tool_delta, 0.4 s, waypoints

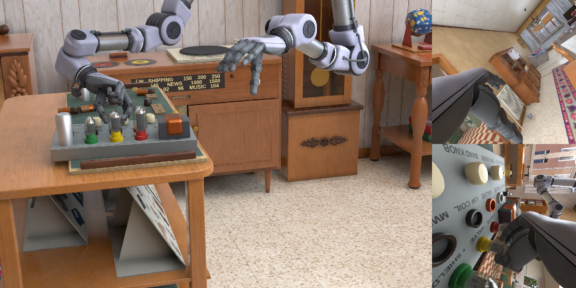R -285 466 1682, 17 62 -76, 97 2 23, 27, tips 15 26 124, 22 67 125, 5 68 125, -12 42 56, -28 40 51. L 46 323 1491, -41 80 -43, 62 59 51, 96, tips 15 12 123, 26 -105 124, 5 -106 125, -16 -106 122, -40 -102 103. Base. Camera 573, -1 31 95, 100 2 0

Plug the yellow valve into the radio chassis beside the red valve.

R514503507500500500485t505539483i499482494m500480491r500500500l500500500 Lt500500500 B500500500
